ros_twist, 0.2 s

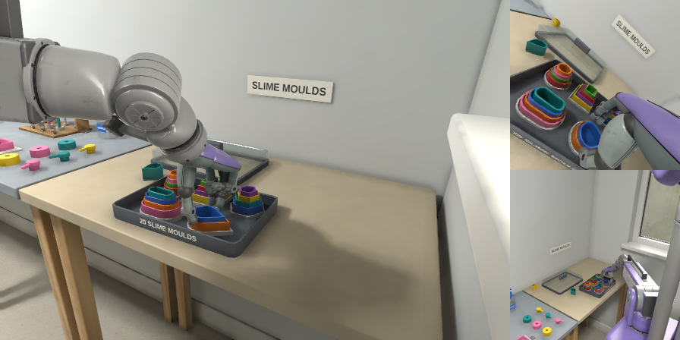R 491 -398 42, 1 -1 -100, 100 2 1, 50, tips 15 14 122, 24 79 123, 7 79 123, -8 29 70, -18 30 63. Base. Camera 132 -684 293, 82 44 -37, 49 -87 3

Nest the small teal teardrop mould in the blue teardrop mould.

twist: {linear: {x: 0.022, y: 0.014, z: 0.084}, angular: {x: 0.00, y: 0.00, z: -0.22}}
gripper: {position: 0.047}
thumb: {thumb_x: -0.001, thumb_y: 0.008, thumb_z: 0.000}
index: {index_x: 0.000, index_y: -0.012, index_z: 0.000}
middle: {middle_x: 0.000, middle_y: -0.009, middle_z: 0.000}
ring: {ring_x: 0.002, ring_y: 0.010, ring_z: 0.033}
little: {little_x: -0.002, little_y: 0.009, little_z: 0.028}
cmd_vel: {linear: {x: 0.000, y: 0.000}, angular: {z: 0.00}}
